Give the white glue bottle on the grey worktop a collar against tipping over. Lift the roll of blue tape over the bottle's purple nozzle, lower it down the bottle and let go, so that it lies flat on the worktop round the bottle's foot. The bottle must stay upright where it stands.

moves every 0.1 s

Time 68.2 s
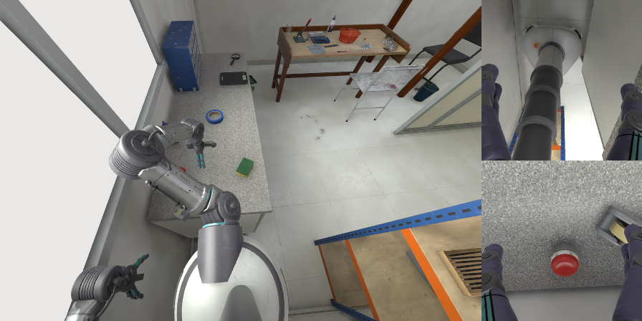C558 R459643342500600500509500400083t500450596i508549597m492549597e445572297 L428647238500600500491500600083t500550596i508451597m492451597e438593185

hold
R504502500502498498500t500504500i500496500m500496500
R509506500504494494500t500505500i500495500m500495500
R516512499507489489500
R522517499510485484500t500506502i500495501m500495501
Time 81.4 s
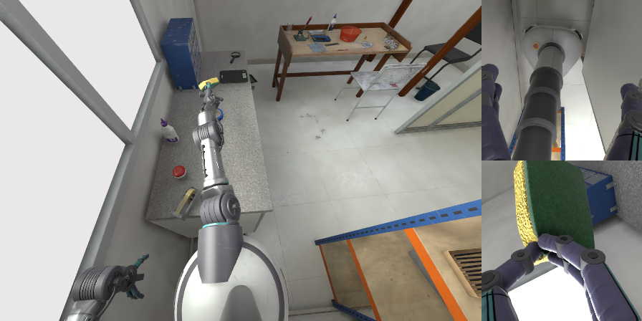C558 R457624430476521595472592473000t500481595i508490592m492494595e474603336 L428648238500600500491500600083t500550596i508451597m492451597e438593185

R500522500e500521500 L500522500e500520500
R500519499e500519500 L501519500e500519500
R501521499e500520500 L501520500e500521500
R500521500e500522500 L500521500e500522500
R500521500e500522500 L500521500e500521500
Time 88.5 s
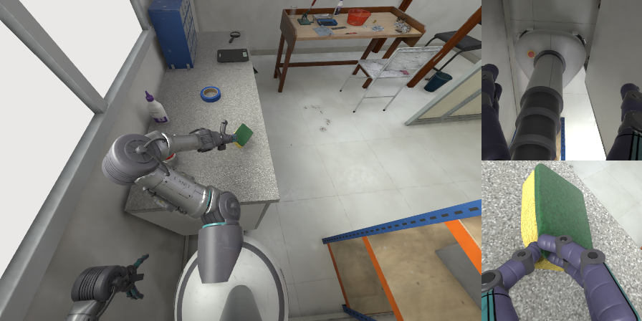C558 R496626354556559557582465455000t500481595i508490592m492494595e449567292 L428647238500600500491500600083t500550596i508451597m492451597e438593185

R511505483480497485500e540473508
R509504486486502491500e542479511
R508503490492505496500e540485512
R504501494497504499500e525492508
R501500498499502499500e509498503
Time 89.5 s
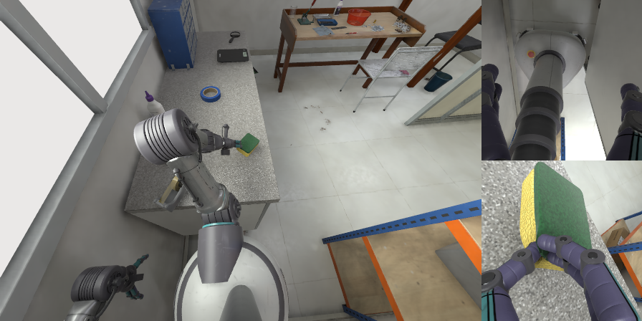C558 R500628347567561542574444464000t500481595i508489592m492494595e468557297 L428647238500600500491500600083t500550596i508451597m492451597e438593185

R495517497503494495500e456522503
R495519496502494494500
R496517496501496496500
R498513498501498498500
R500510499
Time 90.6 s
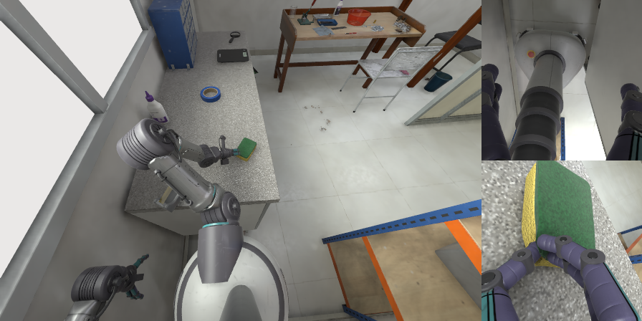C558 R498638346567554550573439468000t500481595i508489592m492494595e452568301 L428647238500600500491500600083t500550596i508451597m492451597e438593185

Rt500495501i500530506m500527503
Rt500489501i500536504m500531501
Rt500487501i500531501m500529499
Rt500492500i500517499m500516499
Rt500498500i500507499m500506499
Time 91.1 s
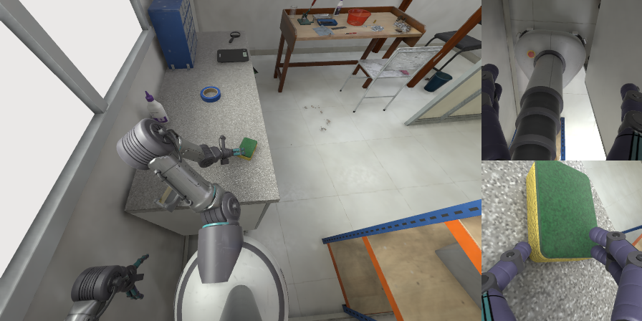C558 R498638346567554550573439468045t500471596i508527597m492528597e452568301 L428647238500600500491500600083t500550596i508451597m492451597e438593185

hold
R498497498m500499500
R494494496
R491491494
R490489494501500501500
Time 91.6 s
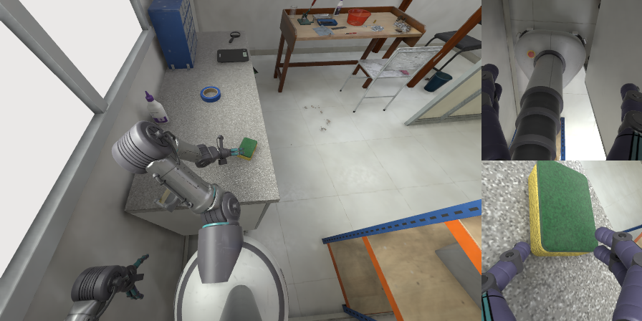C558 R496636344567554550573439468046t500471596i508529596m492528596e452566297 L428647238500600500491500600083t500550596i508451597m492451597e438593185

R489486497502499502500
R487482502504498504500
R488480506506498505500
R490481507506498504500
R493487505504498503500
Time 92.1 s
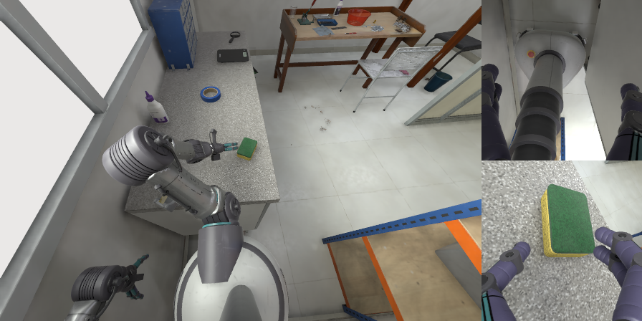C558 R489627346562555556577447466046t500471596i508529596m492528596e457560288 L428647238500600500491500600083t500550596i508451597m492451597e438593185

R497494502
hold
hold
hold
Rt500508503i500497502m500498502
Rt500523503i500490505m500490505
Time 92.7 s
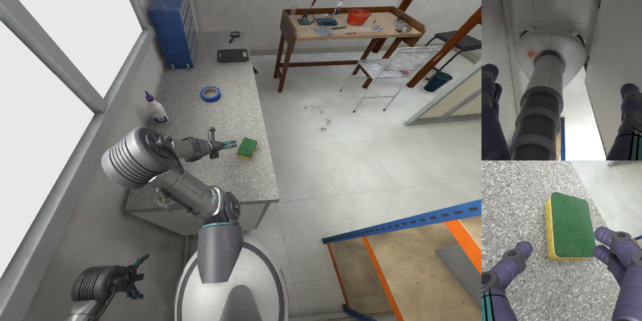C558 R489626346561555557579448466041t500475598i508528598m492528598e458559287 L428647238500600500491500600083t500550596i508451597m492451597e438593185

Rt500537499i500484506m500484506
Rt500545489i500481504m500481504
Rt500534487
Rt500520490i500492500m500492500
Rt500513491
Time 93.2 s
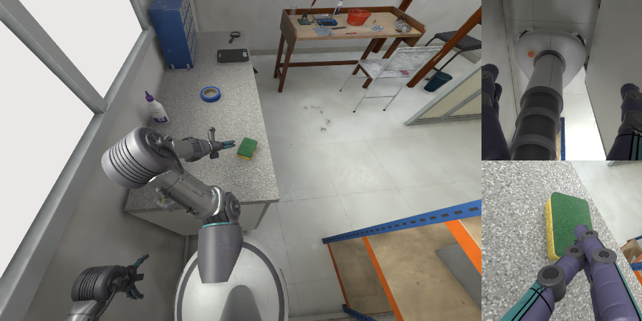C558 R489626346561555557579448466000t500515594i508515604m492515604e458559287 L428647238500600500491500600083t500550596i508451597m492451597e438593185

Ri500495500m500495500
Rt500511492
R499500502t500510493i500493499
R497501506501500501500m500492499
R493502511502500503500m500492499
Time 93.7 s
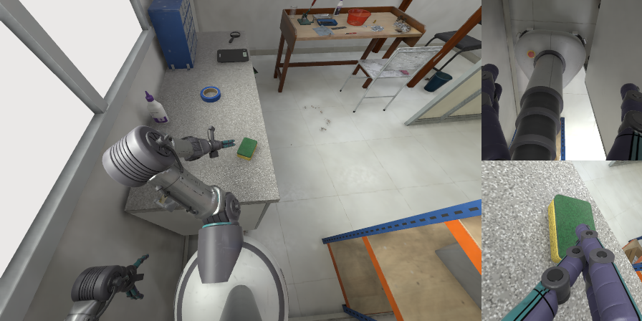C558 R487626348560555558579450465000t500516594i508516604m492516604e457559288 L428647238500600500491500600083t500550596i508451597m492451597e438593185

R490503518503500504500t500509494i500494499e493507510
R487504524504500505500i500493499m500493499e490510513
R484505530505500507500e490512517
R481507536506499508500e490514520
R479508541507498509500i500494500m500494500e490517523
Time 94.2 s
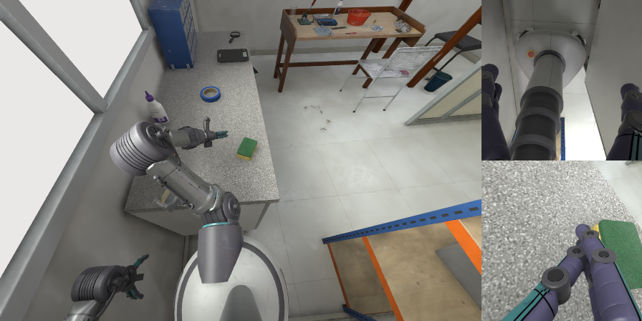C558 R479629363553556563585463462000t500516594i508516604m492516604e453565296 L428647238500600500491500600083t500550596i508451597m492451597e438593185

R478508545508498510500e491520525
R478508548509498511500t500508493e492523527
R479508551510497512500i500493499e494526528
R480508553511496513500t500510492i500494499e496529528
R482506554512495513500e499531529
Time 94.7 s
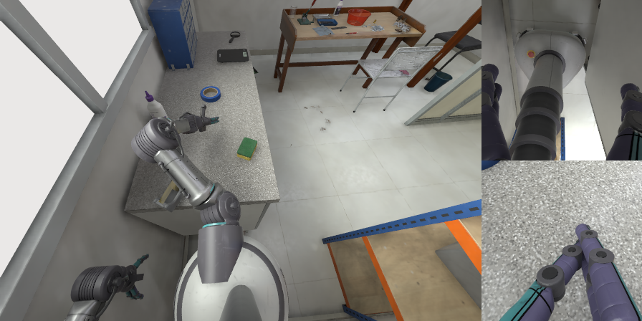C558 R467634390537554575592489462000t500515594i508516604m492517604e449577310 L428647238500600500491500600083t500550596i508451597m492451597e438593185

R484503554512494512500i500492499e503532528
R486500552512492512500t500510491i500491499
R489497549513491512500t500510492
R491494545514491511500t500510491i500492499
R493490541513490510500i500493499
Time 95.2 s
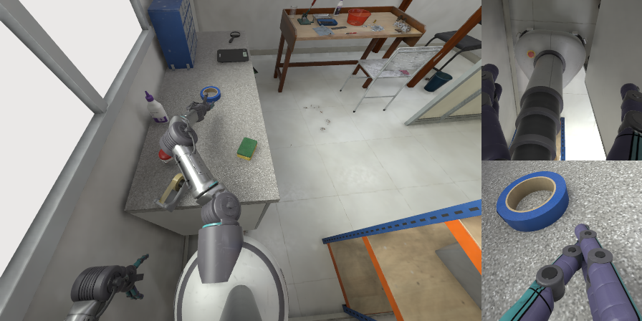C558 R460633417515541590596517477000t500516593i508515604m492517604e454594325 L428647238500600500491500600083t500550596i508451597m492451597e438593185

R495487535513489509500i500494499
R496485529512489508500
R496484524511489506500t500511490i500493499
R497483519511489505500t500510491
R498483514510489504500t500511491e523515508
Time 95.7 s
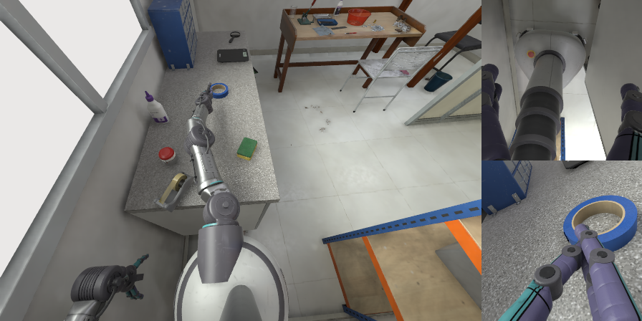C558 R458625430494523597595530499000t500516593i508515604m492517604e465607333 L428647238500600500491500600083t500550596i508451597m492451597e438593185

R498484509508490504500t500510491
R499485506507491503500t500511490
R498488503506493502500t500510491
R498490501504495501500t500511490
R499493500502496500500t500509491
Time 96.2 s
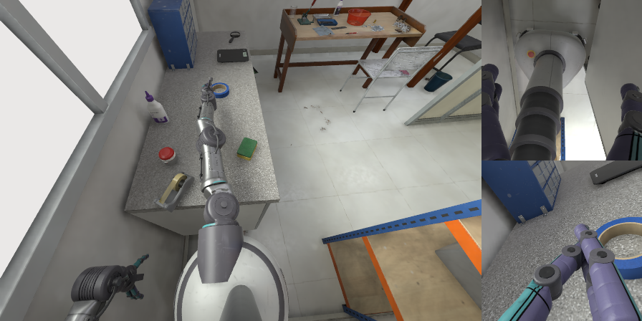C558 R456618433477511597592534518000t500516593i508515604m492517604e474610336 L428647238500600500491500600083t500550596i508451597m492451597e438593185

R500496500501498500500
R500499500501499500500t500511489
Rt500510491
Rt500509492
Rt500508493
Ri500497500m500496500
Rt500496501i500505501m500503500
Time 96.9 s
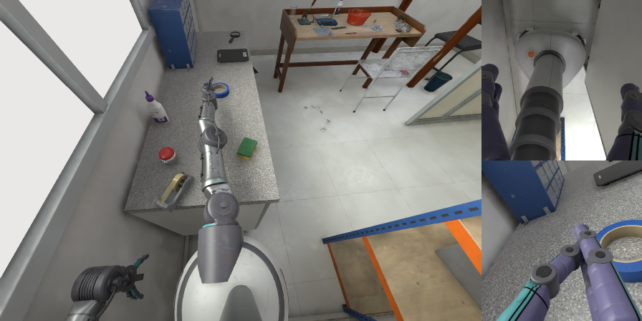C558 R456617433476510597592534519000t500515593i508516604m492517604e475611337 L428647238500600500491500600083t500550596i508451597m492451597e438593185

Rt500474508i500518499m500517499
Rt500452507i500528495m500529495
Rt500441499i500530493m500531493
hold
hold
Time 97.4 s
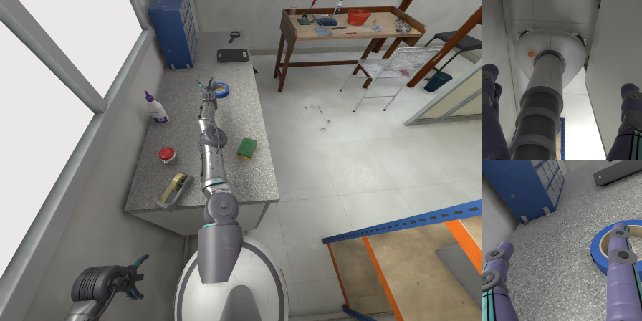C558 R456617433476510597592534519080t500454597i508543600m492547599e475611337 L428647238500600500491500600083t500550596i508451597m492451597e438593185

Rm500504498
Rt500497499
R501501500499502501500
R506503500497507504500t500501501i500504497m500500499
R510506499495513507500t500501501i500504497
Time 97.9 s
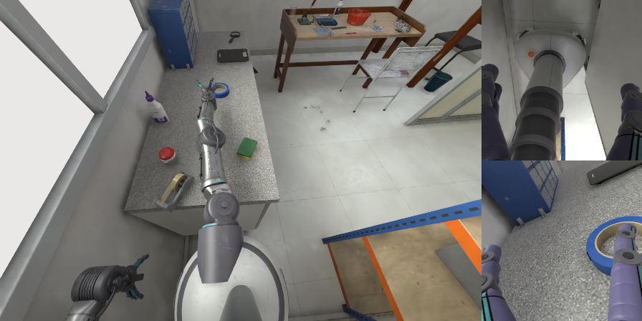C558 R458619433482512598592538512083t500449595i508546599m492549597e474610336 L428647238500600500491500600083t500550596i508451597m492451597e438593185

R515508496492519511500i500503498
R518508492490522515500i500503498
R517506488490523517500i500503498
R515503485490523517500i500504498
R514500481489523517500
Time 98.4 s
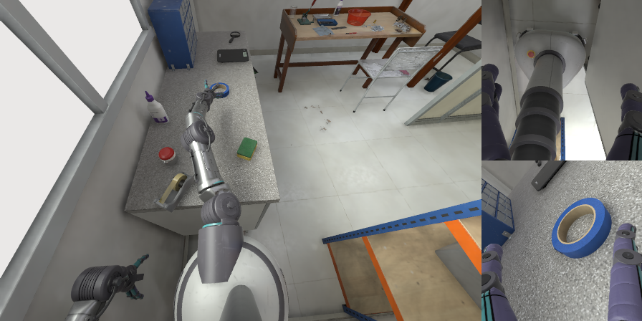C558 R467622427516530594573560468083t500450596i508546599m492549597e466601333 L428647238500600500491500600083t500550596i508451597m492451597e438593185

R512498478489523518500
R510496475490523519500
R508494473490523518500e501474491
R506492471490523518500
R505491468490523518500i500503498
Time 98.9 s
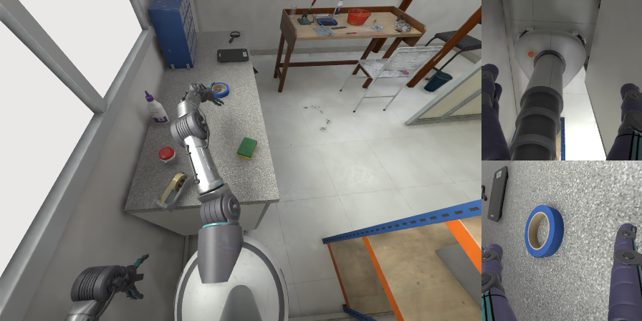C558 R472619413537557573529568433083t500450596i508546599m492549597e465587328 L428647238500600500491500600083t500550596i508451597m492451597e438593185

R502490466490523518500i500503498
R500489464490524517500i500503498
R499489463490524516500i500503498
R497490461489524516500i500504498
R495491460489525515500
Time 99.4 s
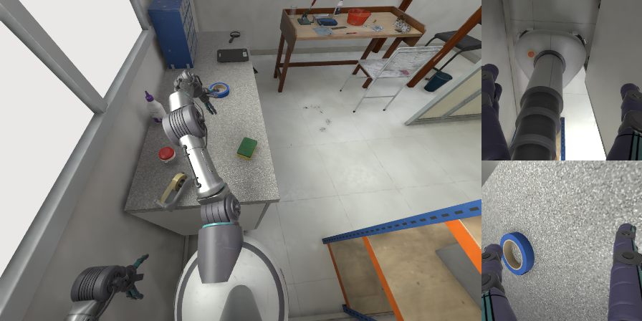C558 R471614392542581541476554419083t500450596i508546599m492549597e466575321 L428647238500600500491500600083t500550596i508451597m492451597e438593185

R493492459489525514500e497486486
R491494458489525514500
R490496457489525513500
R489499457488526512500e496489486
R488502457487526511500i500503498e493491485
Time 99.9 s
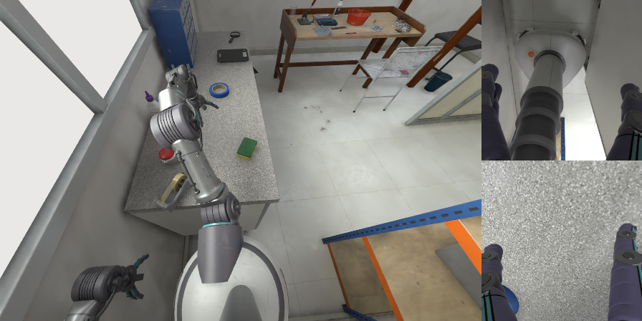C558 R466613369532595504430526434083t500450596i508546599m492549597e464568313 L428647238500600500491500600083t500550596i508451597m492451597e438593185

R486504457487526511500i500503498e495492486
R486506457486526510500i500503498
R485509457485526508500i500503498
R484511458485525507500i500504498e490496487
R483513459484525507500e489498488
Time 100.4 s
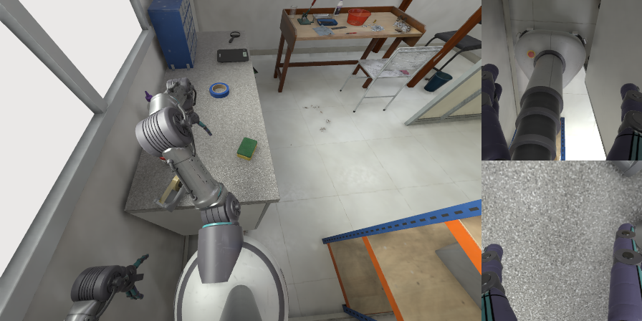C558 R458618345510594468404500472083t500450596i508546599m492549597e462564306 L428647238500600500491500600083t500550596i508451597m492451597e438593185

R483514460483525506500e493498491
R484515461482525505500e497498493
R484514462481524504500e498499495
R484511463480523503500e498500497
R485508466479521502500
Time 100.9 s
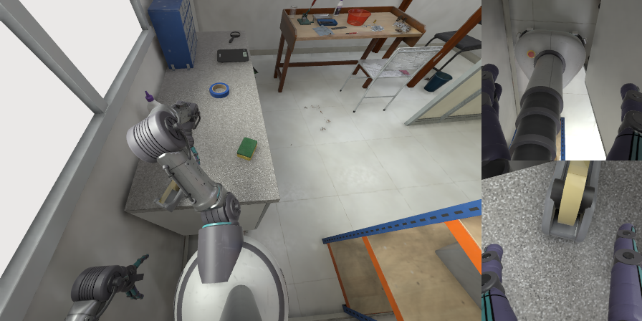C558 R449624324482577439402492519083t500450596i508546599m492549597e459563302 L428647238500600500491500600083t500550596i508451597m492451597e438593185

R486503470479519502500i500503498
R488499474481517501500i500503498
R491495480485513500500i500503498
R494494486489509500500i500503498
R498496493i500504498
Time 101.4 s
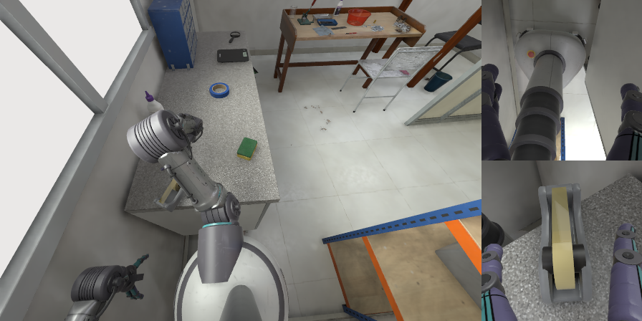C558 R444623312465558426410500543083t500450596i508546599m492549597e460562301 L428647238500600500491500600083t500550596i508451597m492451597e438593185

hold
hold
R501510502496500502500t500501500i500503498m500499500
R502520504493500504500t500504500i500499498m500496500
R503527506491499505500t500505500m500495500e499521531
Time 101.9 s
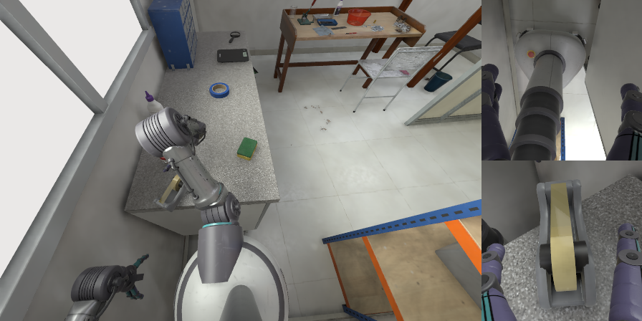C558 R444628313463551422410500543081t500453596i508544599m492546597e461565306 L428647238500600500491500600083t500550596i508451597m492451597e438593185

R504529505490499505500t500505500m500495500e499525532
R504527504491499504500t500504500i500500498m500496500
R503523503494500503500t500504500i500498499m500496500
R501518501496500502500t500503500i500497499
R500514500497500501500t500502500i500496500
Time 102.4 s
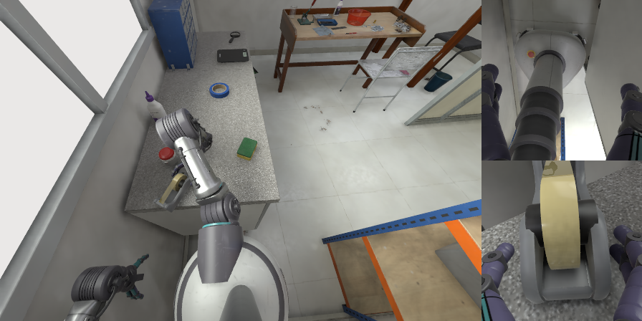C558 R445640315461539416409500542071t500459596i508542597m492540597e461577320 L428647238500600500491500600083t500550596i508451597m492451597e438593185

R500507500499500501500t500510501i500493501m500492501
R500502500t500499500i500499500m500499500
Rt500503500i500497500m500497500
Rt500515500i500487500m500488500
Rt500500499i500499499m500499499
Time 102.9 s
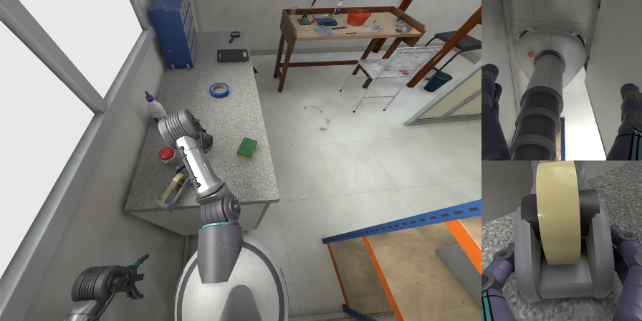C558 R445642315461537416409500542055t500468597i508534597m492534597e461579322 L428647238500600500491500600083t500550596i508451597m492451597e438593185

Rt500499499m500502499
Rt500512499i500489500m500489500
Rt500532492i500473496m500473496
Rt500541482i500463490m500463490
hold
Rt500541479i500463488m500463488
Rt500541480
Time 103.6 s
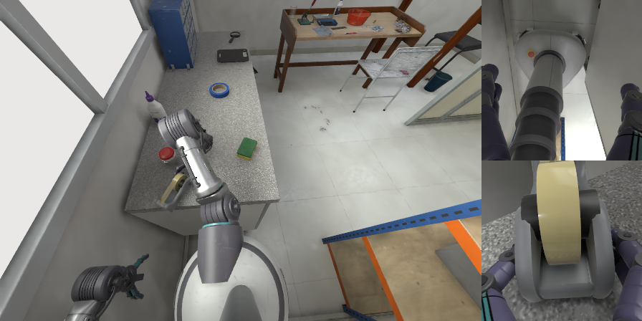C558 R445642315460537416410500543051t500470596i508533597m492533597e461579322 L428647238500600500491500600083t500550596i508451597m492451597e438593185

Rt500540480
hold
R501498500
R501492500
R500485500
R500481500
R501482500
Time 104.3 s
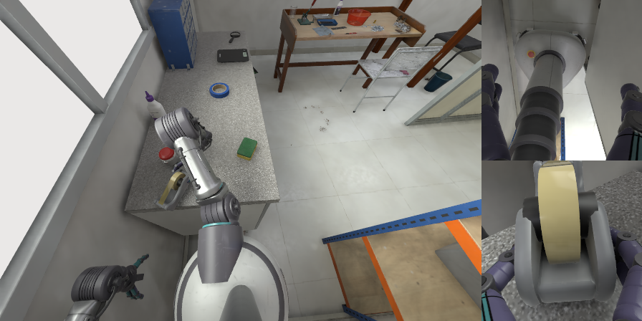C558 R445636315461538416409500542051t500470596i508532597m492532597e462575319 L428647238500600500491500600083t500550596i508451597m492451597e438593185

R501488500
hold
R500498500499500500500
hold
hold
R500496500499502495500t500541479i500462487m500462488
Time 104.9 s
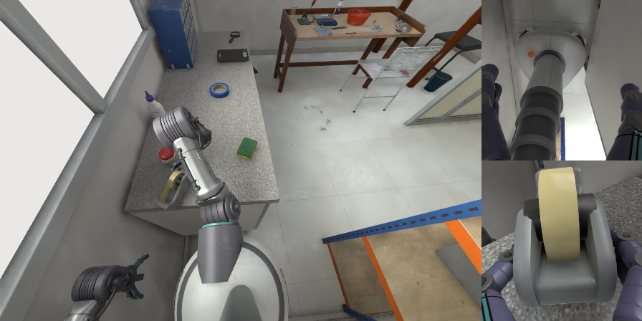C558 R445634315461538416410501543051t500470596i508532597m492532596e462573317 L428647238500600500491500600083t500550596i508451597m492451597e438593184

R500493500498505489500t500542478i500461486m500461487
R500491500496509483500
R499490501494511479500e486497486
R499491501493512478500
R498492501492512478500e493497490
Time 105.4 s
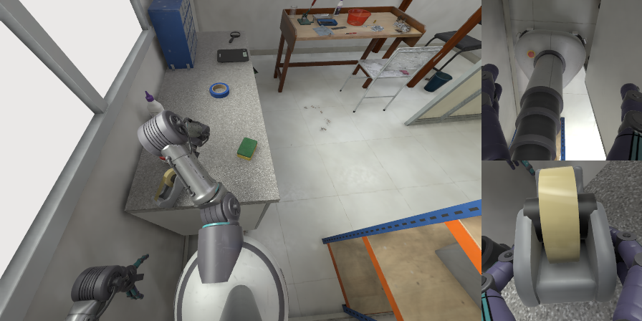C558 R445630315461545420425535556051t500470596i508532597m492532596e457571311 L428647238500600500491500600083t500550596i508451597m492451597e439593185

R499492502492513478500e499495493
R498493502492514479500e498497494
R498494502491514479500e501497496
R498495502490514479500e502497498
R498496502490514480500e504496499
